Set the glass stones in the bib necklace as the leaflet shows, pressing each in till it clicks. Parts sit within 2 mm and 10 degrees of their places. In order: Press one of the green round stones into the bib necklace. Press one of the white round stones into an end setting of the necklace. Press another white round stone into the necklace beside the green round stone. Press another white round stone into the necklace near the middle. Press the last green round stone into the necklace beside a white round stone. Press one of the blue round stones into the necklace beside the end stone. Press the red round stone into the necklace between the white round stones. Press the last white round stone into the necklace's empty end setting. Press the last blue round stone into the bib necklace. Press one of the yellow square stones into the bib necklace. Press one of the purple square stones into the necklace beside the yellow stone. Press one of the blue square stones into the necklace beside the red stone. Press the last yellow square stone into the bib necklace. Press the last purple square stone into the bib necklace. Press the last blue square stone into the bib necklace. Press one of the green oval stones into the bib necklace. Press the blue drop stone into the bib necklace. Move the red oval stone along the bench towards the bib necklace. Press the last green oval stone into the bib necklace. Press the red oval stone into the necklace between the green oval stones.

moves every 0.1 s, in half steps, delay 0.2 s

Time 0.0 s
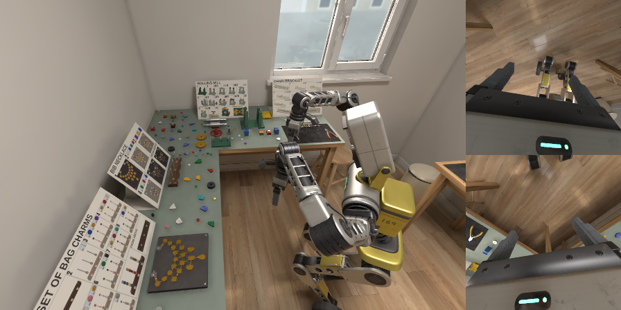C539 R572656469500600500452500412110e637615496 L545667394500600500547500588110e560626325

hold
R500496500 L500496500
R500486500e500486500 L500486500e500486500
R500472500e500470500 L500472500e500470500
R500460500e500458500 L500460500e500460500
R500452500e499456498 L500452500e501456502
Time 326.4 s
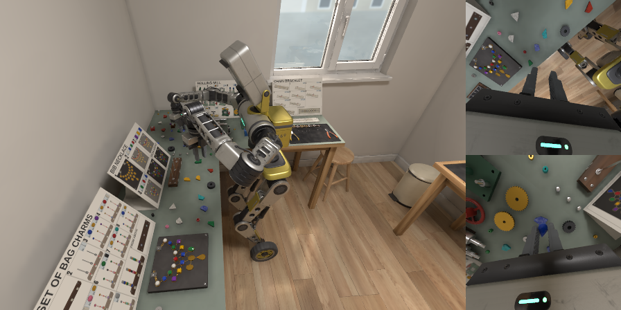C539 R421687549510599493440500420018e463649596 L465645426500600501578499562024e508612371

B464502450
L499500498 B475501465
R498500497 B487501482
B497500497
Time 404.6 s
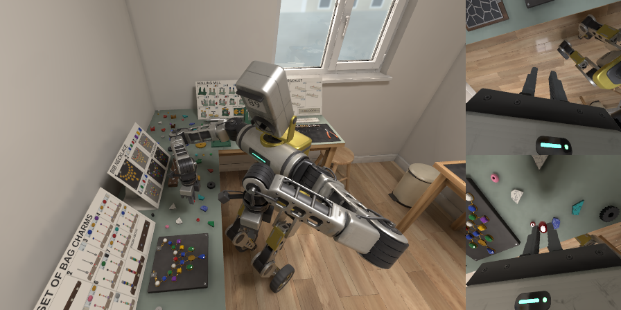C539 R452698406500600500510500599016e429656473 L513644338500600500537500593024e577612312

R507500369500488500500
R507504369498488501500
R506508371497488500500
R503526387497490500500
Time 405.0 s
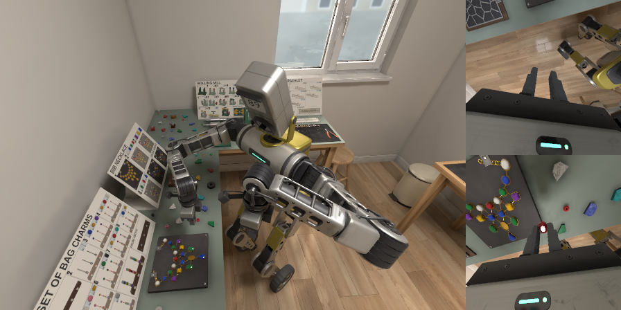C539 R455698379500600501502499600016e432655446 L513644338500600500537500593024e576612312

R502550410498490501500
R502562447498492501500
R499558481497494500500
R496538498497496500500
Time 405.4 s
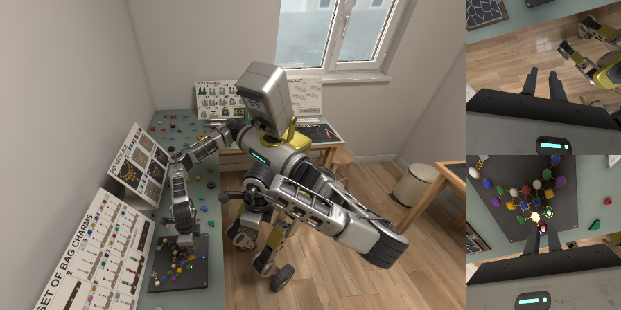C539 R457703356500600501495499600016e442654426 L513644338500600500537500593024e577612312

hold
hold
R500500500
hold
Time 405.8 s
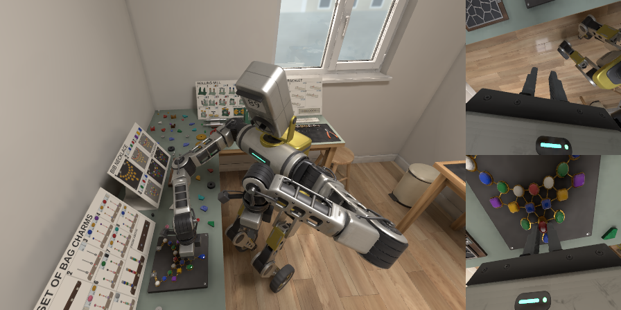C539 R457711353500600500492500600016e444658424 L513644338500600501537500593024e577612312

R497502500
R494506499500502500500
R496508501
R500510500
R500510500
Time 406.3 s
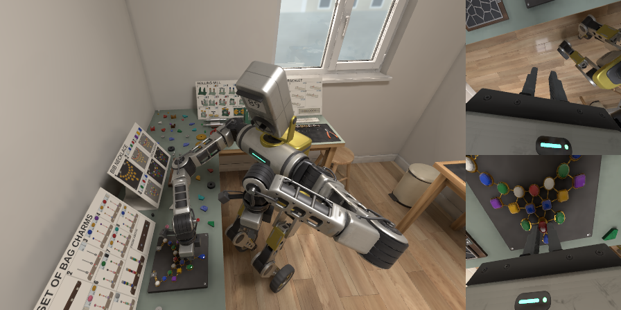C539 R456712353500600500492500600016e444658424 L513644338500600501537500593024e577612312

R500512500
R500516500
R500518500
R500524500
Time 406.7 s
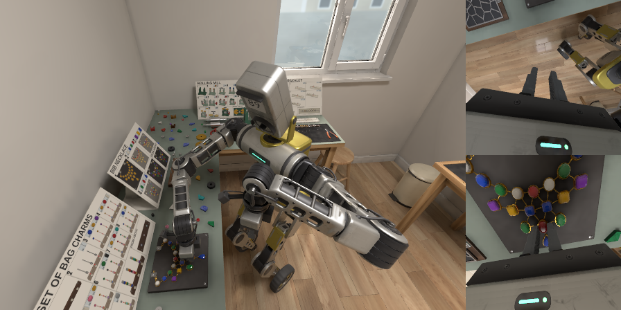C539 R456714353500600500493500600016e444659424 L513644338500600501537500593024e577612312

R500536500
R500540500
R500536500
R500524500
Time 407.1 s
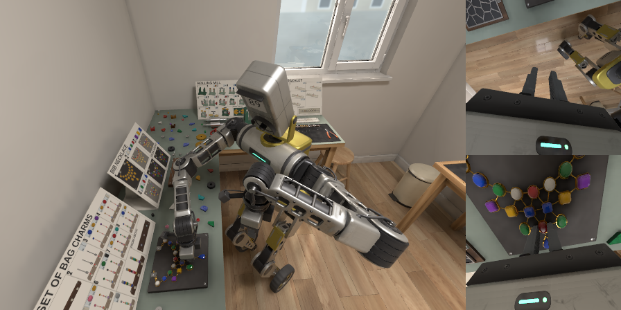C539 R456716353499600499492501600017e445660424 L513644339499600500537500593024e577612312

R500508500
R500502500
hold
R500502500
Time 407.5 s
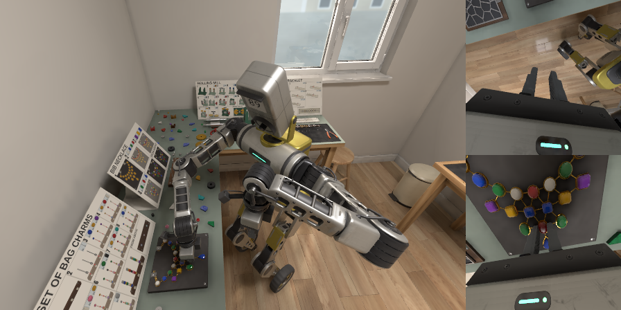C539 R456716353499600500492500600016e445660424 L513645338500600501537500593024e577612312

hold
R500502500502500499510
hold
hold
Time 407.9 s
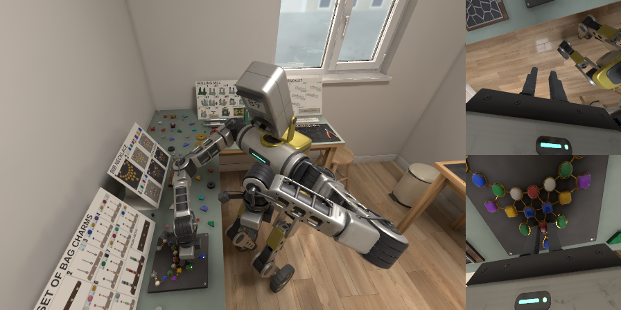C539 R456716353500600500492500600016e445660424 L513644338500600501537500593024e577612312

hold
R500498500
R500484500
R498462501
R496436505
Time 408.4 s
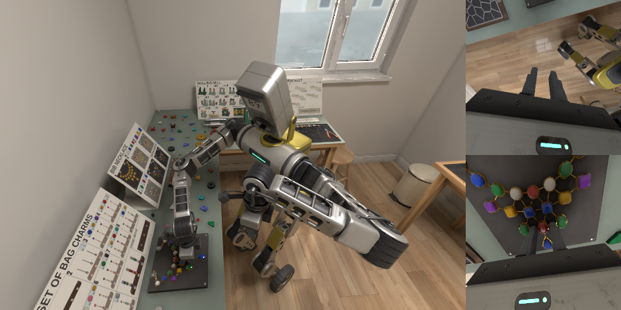C539 R456716353500600500492500600026e445660424 L513644338500600501537500593024e577612312

R495418513
R488422538
R482440564
R478458582
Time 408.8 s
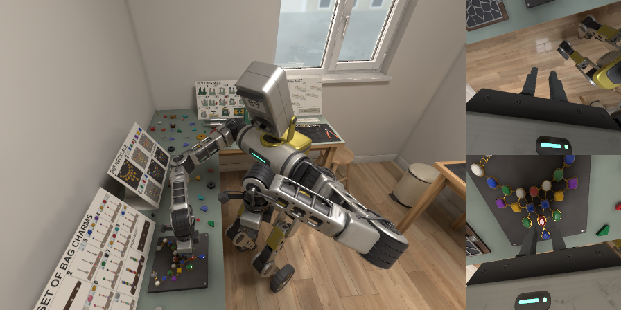C539 R455704354500600500493500600026e442654425 L513644338500600501537500593024e577612312

R478468590e457480577
R482474589e460476585
R486478584e470482575
R492482567
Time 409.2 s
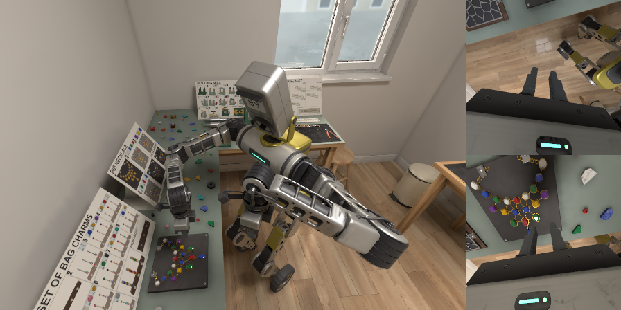C539 R451693370500600500493500600026e433650439 L513644338500600501537500593024e577612312

R495486548
R497492527
hold
hold
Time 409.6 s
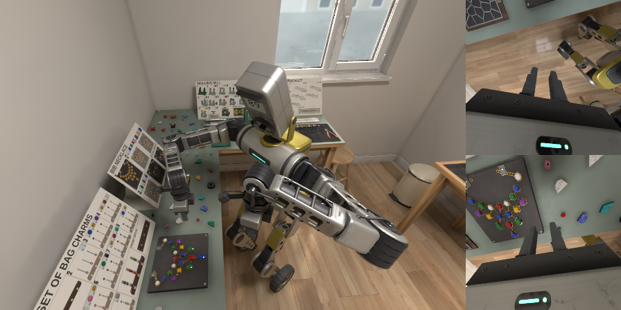C539 R449689384500600500493500600026e429647452 L513644338500600501537500593024e577612312

R500502500
hold
hold
hold
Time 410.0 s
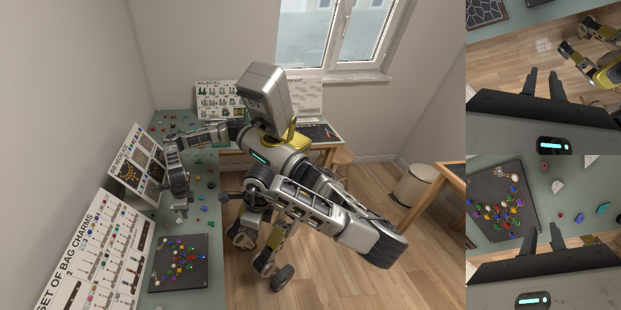C539 R449689386500600500493500600026e428647453 L513644338500600501537500593024e577612312

hold
hold
hold
hold
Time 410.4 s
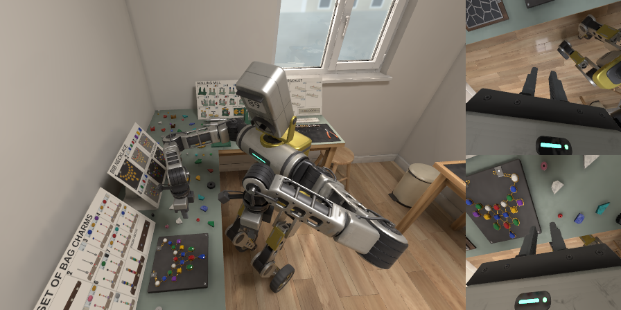C539 R449689386500600500493500600026e428647453 L513644338500600501537500593024e576612312

done
